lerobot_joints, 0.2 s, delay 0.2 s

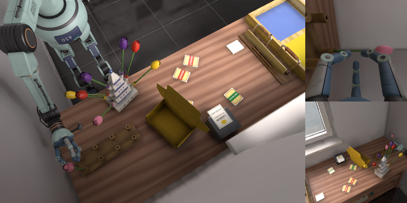R joints 24 70 77 -29 -68 46, 734 -232 133, 100 4 0, 2 -50 86, 28, tips 0 -22 146, 19 11 147, -18 10 147. Torso joints 278. Base. Camera 984 46 1007, -32 16 -93, 52 86 -3
{"j1.pos": 24.3, "j2.pos": 69.6, "j3.pos": 76.5, "j4.pos": -28.9, "j5.pos": -67.7, "j6.pos": 45.7, "grip.pos": 20, "thumb_x.pos": 0.0, "thumb_y.pos": -22.3, "thumb_z.pos": 146.3, "index_x.pos": 19.2, "index_y.pos": 11.0, "index_z.pos": 146.6, "middle_x.pos": -18.4, "middle_y.pos": 10.5, "middle_z.pos": 146.6, "t1.pos": 278.1, "forward.pos": 0.0, "left.pos": 0.0, "turn_left.pos": 0.0}

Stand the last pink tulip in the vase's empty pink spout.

{"j1.pos": 22.9, "j2.pos": 72.6, "j3.pos": 67.7, "j4.pos": -28.6, "j5.pos": -62.2, "j6.pos": 47.9, "grip.pos": 19, "thumb_x.pos": 0.0, "thumb_y.pos": -22.5, "thumb_z.pos": 146.3, "index_x.pos": 18.9, "index_y.pos": 10.9, "index_z.pos": 146.5, "middle_x.pos": -18.0, "middle_y.pos": 10.6, "middle_z.pos": 145.9, "t1.pos": 278.1, "forward.pos": 0.0, "left.pos": 0.0, "turn_left.pos": 0.0}
